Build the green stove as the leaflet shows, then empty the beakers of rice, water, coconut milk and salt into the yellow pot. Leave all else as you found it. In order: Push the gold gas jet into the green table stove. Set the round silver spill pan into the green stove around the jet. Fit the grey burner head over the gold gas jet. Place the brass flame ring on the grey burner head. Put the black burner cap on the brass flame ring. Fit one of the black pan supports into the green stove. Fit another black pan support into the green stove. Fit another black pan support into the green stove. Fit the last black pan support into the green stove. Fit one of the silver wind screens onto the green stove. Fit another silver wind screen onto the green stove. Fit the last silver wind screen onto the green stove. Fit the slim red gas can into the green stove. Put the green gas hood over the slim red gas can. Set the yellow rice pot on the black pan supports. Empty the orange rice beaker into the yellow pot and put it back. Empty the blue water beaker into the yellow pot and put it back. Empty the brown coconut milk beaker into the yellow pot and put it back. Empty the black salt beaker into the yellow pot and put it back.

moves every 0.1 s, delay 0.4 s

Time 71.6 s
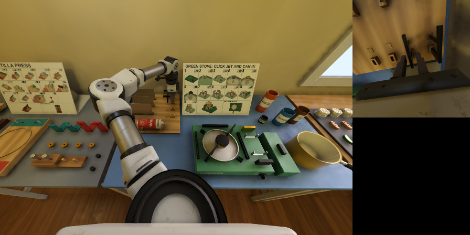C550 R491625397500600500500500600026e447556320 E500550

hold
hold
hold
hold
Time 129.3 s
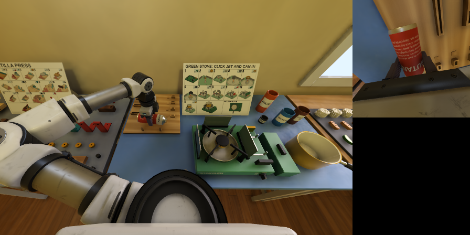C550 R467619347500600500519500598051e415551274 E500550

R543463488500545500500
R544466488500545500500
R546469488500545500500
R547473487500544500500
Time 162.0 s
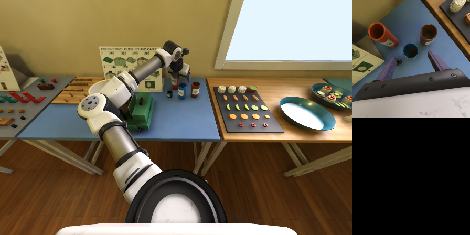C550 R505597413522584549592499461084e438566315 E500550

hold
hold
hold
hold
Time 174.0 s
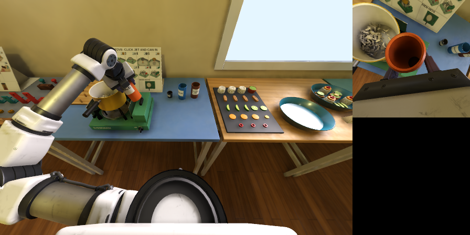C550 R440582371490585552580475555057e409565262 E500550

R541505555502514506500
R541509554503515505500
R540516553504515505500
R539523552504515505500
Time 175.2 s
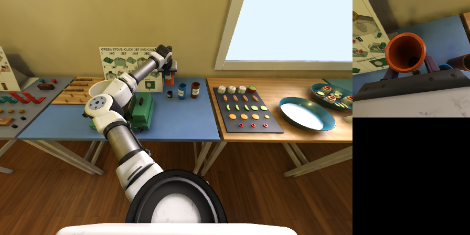C550 R487602434506577563600496496057e440568316 E500550

R500516501
R499512500500500499500
R500508500
R500504500
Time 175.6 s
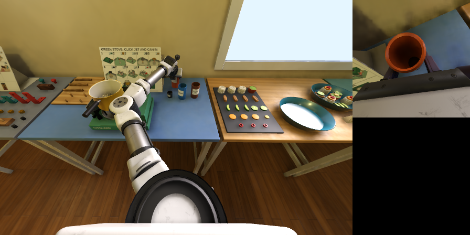C550 R496616445511575566598501482057e451577325 E500550

hold
hold
hold
R500500500500500500527
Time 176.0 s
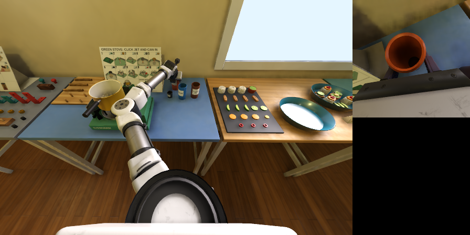C550 R496620446512574566598500482057e452580325 E500550

hold
hold
hold
hold
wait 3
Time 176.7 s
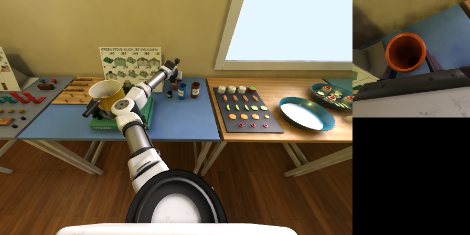C550 R496620446512574566598500482075e452580325 E500550

R499492495
R498483489
R496476484
R497475481500501500500
R502476475500504500500
R507480467500507500500
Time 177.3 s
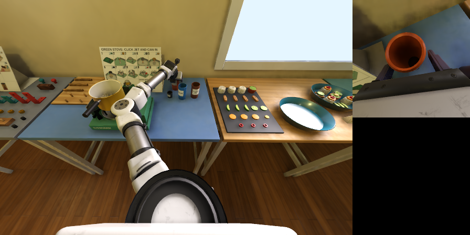C550 R496619445512574566598500482084e451579324 E500550

R511486458500509500500
R513493451499510500500
R513501449499511500500
R513507451500511499500e477512475
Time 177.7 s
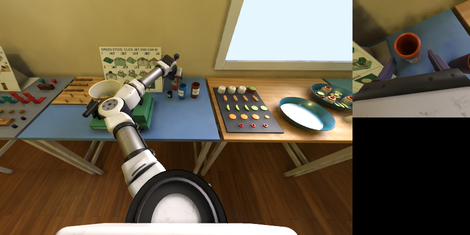C550 R495609437513574566598500480084e443575320 E500550

R511511461500509499500e483513480
R508512474499507500500e489512486
R504509487499504500500e494507492
hold
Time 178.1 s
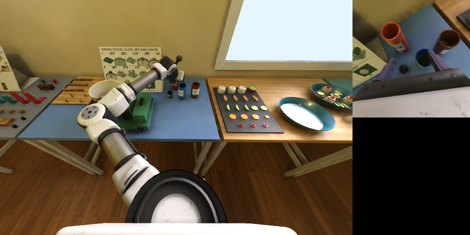C550 R500606417522574563594501466084e432574310 E500550

R500501499
hold
R501503502
R503516509
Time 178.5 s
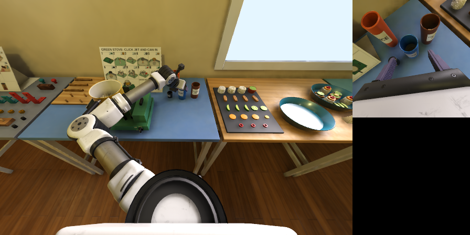C550 R504610405529574561590500457084e427579303 E500550

R506530517
R508534522
R510532522
R509527520
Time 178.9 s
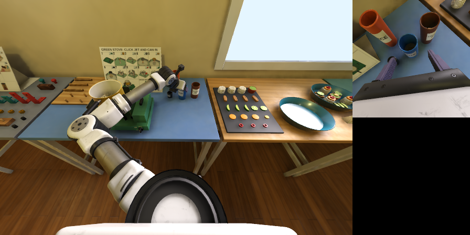C550 R504611406529574560590500457084e427579303 E500550

R509523517
R505513511
hold
hold
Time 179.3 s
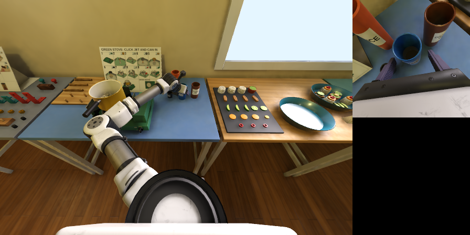C550 R507625415529575560590500457084e433585309 E500550

hold
hold
hold
R500500500500500500493
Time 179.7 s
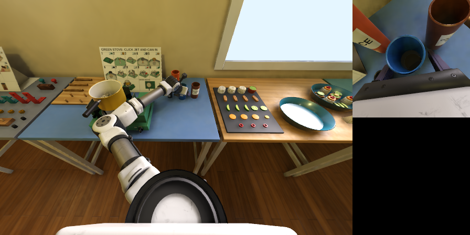C550 R509629418529574560590500457084e436588312 E500550

hold
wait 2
R500500500500500500493
hold
R500500500500500500493
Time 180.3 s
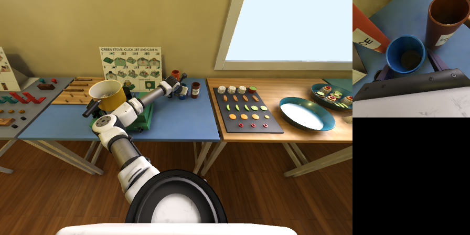C550 R509629418529574560590500457077e436588312 E500550

hold
R500500500500500500493
hold
R500500500500500500493
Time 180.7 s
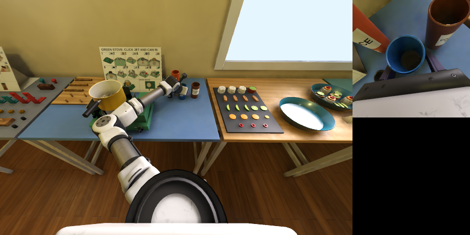C550 R509629418529574560590500457064e436588312 E500550

hold
hold
hold
R500500500500500500493
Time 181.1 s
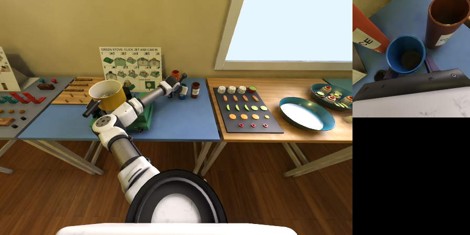C550 R509629418529574560590500457055e436588312 E500550

R500500500500500500504
hold
hold
hold
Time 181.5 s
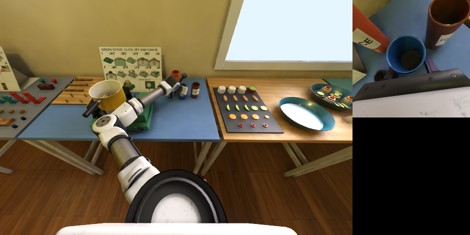C550 R509629418529574560590500457055e436588312 E500550

hold
hold
hold
R500493500
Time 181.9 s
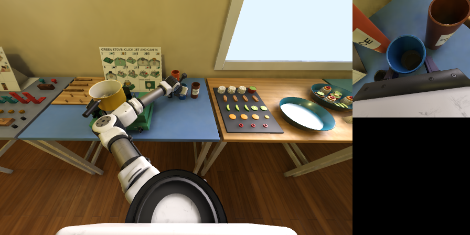C550 R509629418529574560590500457055e436588312 E500550

R498485499
R489472493499496499500
R479462486498491497500
R472455482497489496500
R471453481496488496500
R470453481496488496500
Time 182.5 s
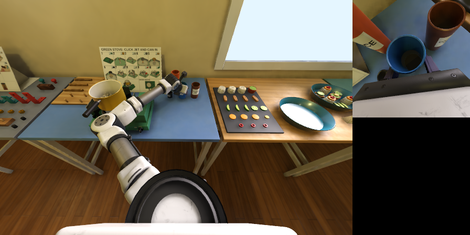C550 R508626418529575560591500458055e436587312 E500550

R470454480497488495500
R467456478497487495500
R464459476497487495500
R461464474497487495500
